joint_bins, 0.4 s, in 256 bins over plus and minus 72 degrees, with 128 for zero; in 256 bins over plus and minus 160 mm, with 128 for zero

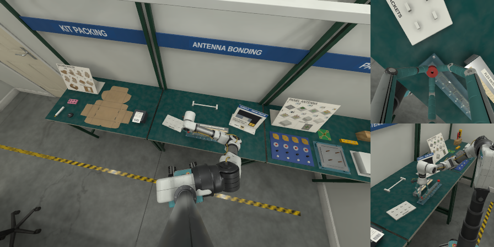R joints 35 34 -58 120 49 -106 158, 445 -111 61, -1 0 -100, -2 -100 0, 20, tips 0 -16 198, 14 9 199, -15 8 199. Torso joints 456. Base. Camera 39 -18 1158, 41 -6 -91, -16 -99 0

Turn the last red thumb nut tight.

128 128 128 128 128 128 129 0 128 110 136 148 142 140 108 142 141 128 128 128 128
